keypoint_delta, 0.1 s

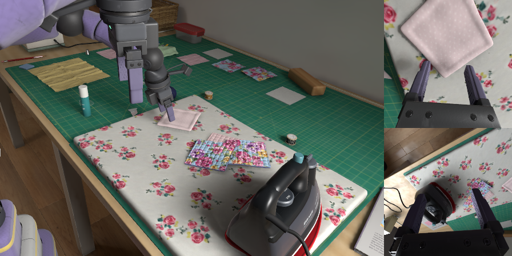R -83 201 420, 0 100 0, -37 0 93, 68. L -52 468 792, 22 97 12, 50 0 -87, 51. Camera 530, 3 55 84, 100 -5 0

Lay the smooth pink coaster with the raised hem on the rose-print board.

R500500500 L506521503501500501501500501
